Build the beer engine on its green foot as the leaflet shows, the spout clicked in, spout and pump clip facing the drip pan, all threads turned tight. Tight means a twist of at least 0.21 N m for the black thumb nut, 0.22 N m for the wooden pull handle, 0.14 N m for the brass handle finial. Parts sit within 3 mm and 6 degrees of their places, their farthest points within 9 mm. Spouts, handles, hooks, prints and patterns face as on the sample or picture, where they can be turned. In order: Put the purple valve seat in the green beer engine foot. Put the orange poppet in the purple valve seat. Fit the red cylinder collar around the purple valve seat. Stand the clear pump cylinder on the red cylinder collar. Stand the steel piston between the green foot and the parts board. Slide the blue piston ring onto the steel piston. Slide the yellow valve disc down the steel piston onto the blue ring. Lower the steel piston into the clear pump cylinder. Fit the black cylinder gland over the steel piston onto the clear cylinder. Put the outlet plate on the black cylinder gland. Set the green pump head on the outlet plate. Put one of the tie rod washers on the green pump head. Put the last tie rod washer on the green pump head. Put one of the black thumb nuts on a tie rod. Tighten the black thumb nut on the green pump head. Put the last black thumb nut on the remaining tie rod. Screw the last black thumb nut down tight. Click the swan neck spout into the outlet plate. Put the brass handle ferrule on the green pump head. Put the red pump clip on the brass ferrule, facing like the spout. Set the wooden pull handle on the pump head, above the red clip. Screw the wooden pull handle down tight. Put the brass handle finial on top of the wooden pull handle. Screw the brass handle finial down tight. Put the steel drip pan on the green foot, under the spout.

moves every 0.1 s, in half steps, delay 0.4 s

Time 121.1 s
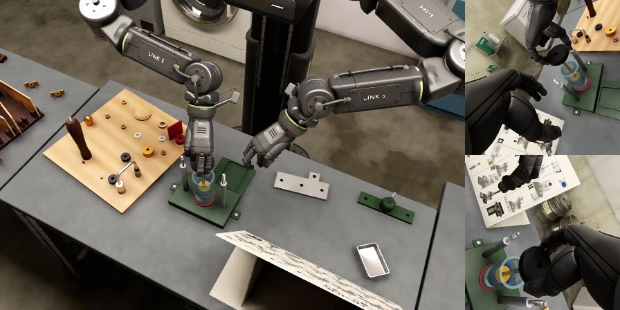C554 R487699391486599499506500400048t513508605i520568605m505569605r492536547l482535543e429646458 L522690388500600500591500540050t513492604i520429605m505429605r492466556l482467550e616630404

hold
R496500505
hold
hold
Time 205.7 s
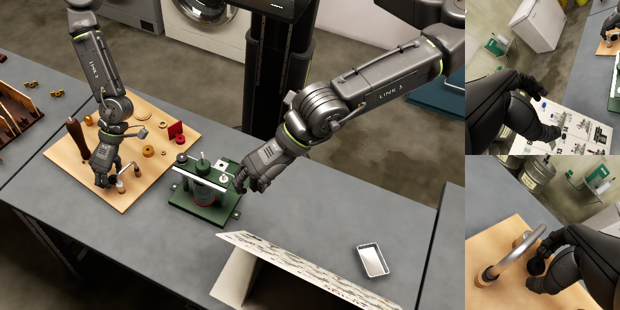C554 R423739404500600500456500410039t513514604i520565605m505565605r491534555l482532550e413642476 L516665357500600500592500540050t512492604i520430606m505429605r492466556l482467550e603603397

hold
Rt500504500i500496500m500495500
Rt500504500i500496500m500495500
Rt500504500i500496500m500495500
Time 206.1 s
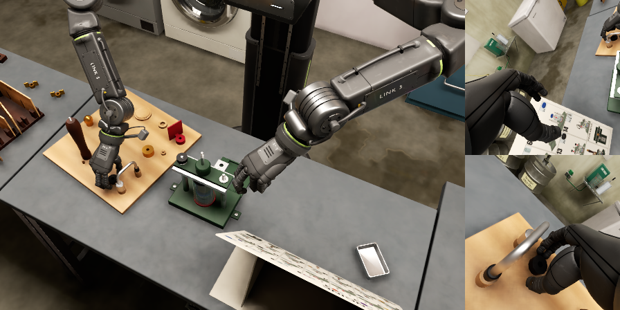C554 R423739404500600500456500410034t513516604i520563605m505563605r491534555l482532550e413642476 L516665357500600500592500540050t512492604i520430606m505429605r492466556l482467550e603603397

Rt500504500i500496500m500495500
Rt500504500i500496500m500498500
Rt500499500i500496500m500501500
Rt500505499i500499500m500498499
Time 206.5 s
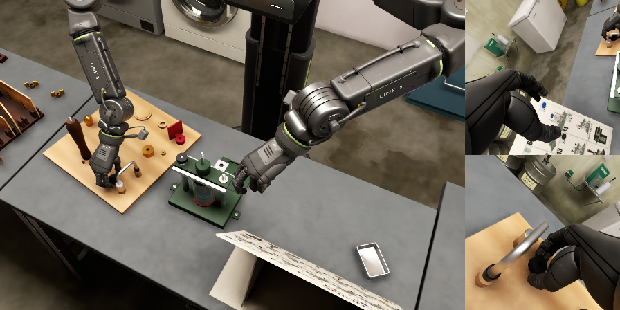C554 R423739404500600500456500410025t513520604i520558605m505557605r491534555l482532550e413642476 L516665357500600500592500540050t512492604i520430606m505429605r492466556l482467550e603603397

Rt501512497i499497499m500494498r500500498l501501498
Rt501515496i499496499m500493498
R501498503t501513497r500500498
R502488501t501513497i499493498m500493498r500500498l501500498
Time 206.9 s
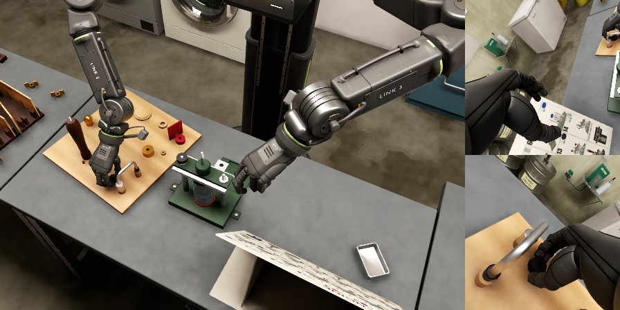C554 R423739404500600500456500410023t513520605i520555605m505556605r491534555l482532550e413642476 L516665357500600500592500540050t512492604i520430606m505429605r492466556l482467550e603603397

R502474501r500500498
R505448497r500500498l500500498
R509422497498498499500t501514496m499493497r500500498l500500498
R519396492498496499500r500500498e482432505
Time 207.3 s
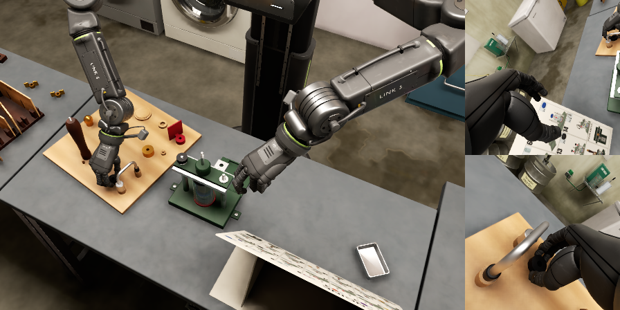C554 R423739404500600500456500410020t513523604i520556605m506555605r491534553l482533548e413642476 L516665357500600500592500540050t512492604i520430606m505429605r492466556l482467550e603603397

R530384486500494500500t501516495i499492498m499492497r500500498l500500498e484432505
R553392473500490500500t502518495m500491497r500501498e497450491
R575410461503484499500i499491498r500501498l500501498
R593426452501480498500
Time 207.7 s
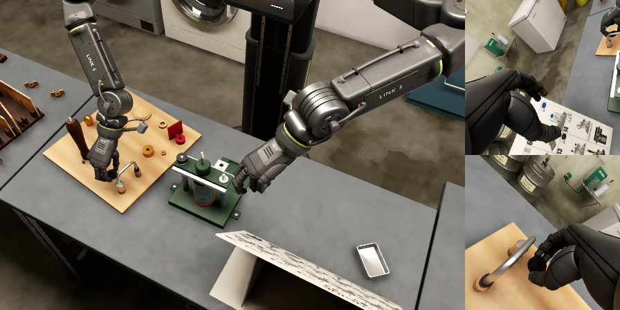C554 R424729403500600500456500410020t513523604i520556605m505554605r492534551l482533546e411638477 L516665357500600500592500540050t512492604i520430606m505429605r492466556l482467550e603603397

R602436449500478500500t501517494i499491497r500501499
R609440449500476500500e537470438
R613440450500474500500e545468432
R612442452500472500500e548464434
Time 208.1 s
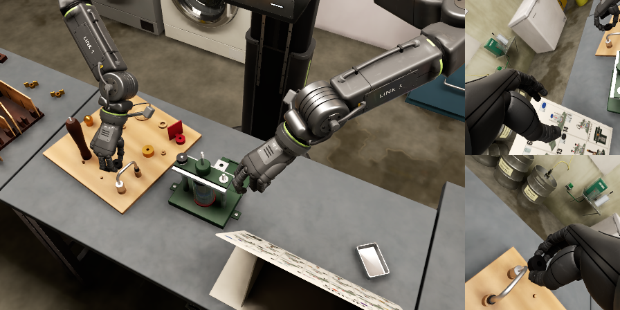C554 R436710397500600500464500407019t513523605i520556605m505554605r492535548l482534543e411627475 L516665357500600500592500540050t512492604i520430606m505429605r492466556l482467550e603603397

R613442456500470500500
R614442459500468500500
R614442465500466500500
R616442472499464497500e553470452
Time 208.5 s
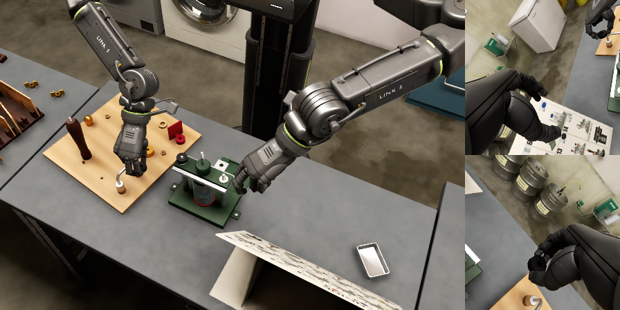C554 R452701389500600500476500403019t513523604i520555605m505554605r492535548l482534543e415623467 L516665357500600500592500540050t512492604i520430606m505429605r492466556l482467550e603603397

R615446480499460497500e554466456
R612466492499456497500
R601492505500454500500
R588522520500454500500
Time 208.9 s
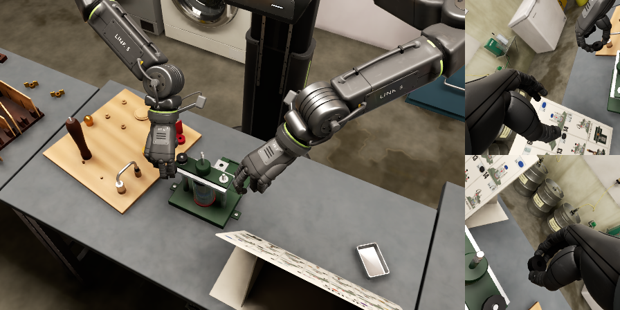C554 R472692382499600500495500400019t513523604i520555605m505554605r492535548l482534543e424617457 L516665357500600500592500540050t512492604i520430606m505429605r492466556l482467550e603603397

R572542529500458500500
R549552530499468497500
R529552526499478497500
R513536517
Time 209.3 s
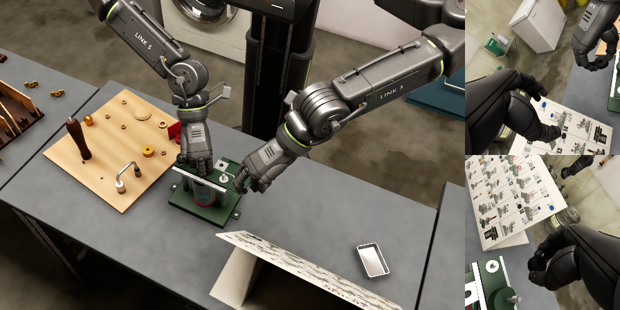C554 R491687380500600500521500402019t513523604i520555605m505554605r492535548l482534543e433613450 L516665357500600500592500540050t512492604i520430606m505429605r492466556l482467550e603603397

hold
R501504504500498500500
hold
hold
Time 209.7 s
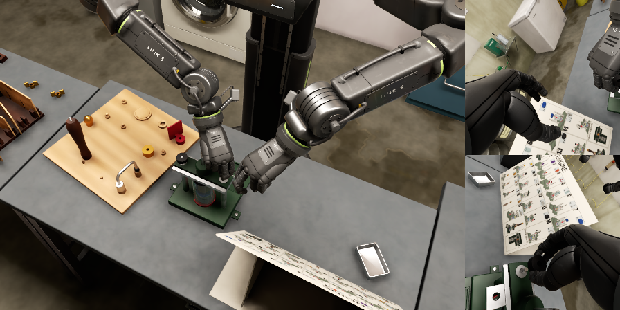C554 R499696384500600500539500408019t513523604i520555605m505554605r492535548l482534543e436619447 L516665357500600500592500540050t512492604i520430606m505429605r492466556l482467550e603603397

hold
hold
hold
R497498503
